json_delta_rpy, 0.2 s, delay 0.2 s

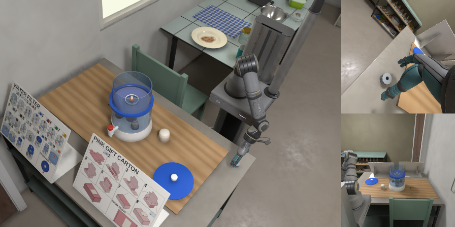R 362 224 55, 0 -1 -100, 100 -10 0, 81, tips 14 -10 103, 20 89 104, 5 88 105. Base. Camera 1317 350 1317, -57 -34 -75, -61 78 11

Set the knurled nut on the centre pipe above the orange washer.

{"arm": {"position": {"x": 0.1, "y": 0.0, "z": -11.4}, "rotation": {"roll": 0.4, "pitch": 0.2, "yaw": 0.5}, "grip": 0.83, "thumb": {"thumb_x": -0.9, "thumb_y": 14.8, "thumb_z": 0.5}, "index": {"index_x": -0.2, "index_y": -9.3, "index_z": 0.9}, "middle": {"middle_x": 0.0, "middle_y": -9.9, "middle_z": 0.0}}}
